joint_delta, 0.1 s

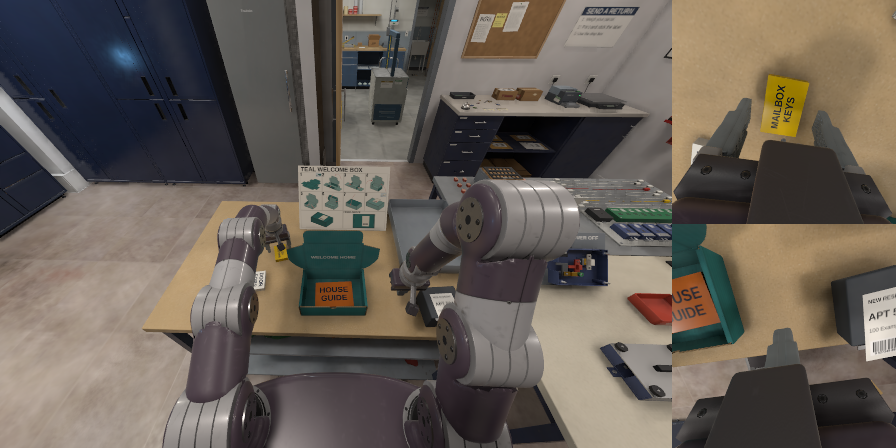R joints 2 25 -8 142 1 7 -2, 387 -197 1009, 22 0 -98, 0 -100 1, 0. L joints 5 68 3 57 -3 43 14, 643 249 911, 17 5 -98, 29 -96 0, 74. Torso joints 764. Base. Camera 26 1 1644, 72 1 -69, 1 -100 0

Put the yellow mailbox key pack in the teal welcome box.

L501538507476500474495500 B500500500
